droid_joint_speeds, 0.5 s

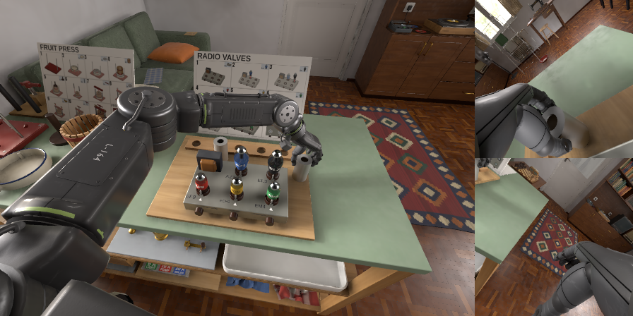R joints 16 142 -48 129 -38 11 159, 348 -450 184, 0 0 -100, 100 0 0, 81, tips 13 -10 103, 18 89 104, 3 90 105, -11 90 102, -24 88 86. L joints 89 18 -101 71 108 -44 -24, 591 -27 80, 0 0 -100, -35 94 0, 41, tips 12 -11 105, 18 -65 105, 4 -64 106, -10 -65 102, -23 -61 92. Torso joints 664. Base. Head 19 46. Camera 129 25 535, 66 23 -72, 32 -95 0

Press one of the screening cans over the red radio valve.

[0.00, 0.00, 0.00, 0.00, 0.00, 0.00, 0.00, 0.00, 0.000, 0.000, 0.000, 0.000, 0.000, 0.000, 0.000, 0.000, 0.000, 0.000, 0.000, 0.000, 0.000, 0.000, 0.000, 0.05, 0.01, 0.01, 0.03, 0.01, -0.04, 0.02, 0.73, 0.010, -0.092, -0.041, -0.002, 0.050, -0.016, 0.000, 0.026, -0.009, 0.000, 0.008, 0.000, 0.000, -0.001, 0.000, 0.001, 0.000, 0.000, 0.000, 0.00, 0.00]
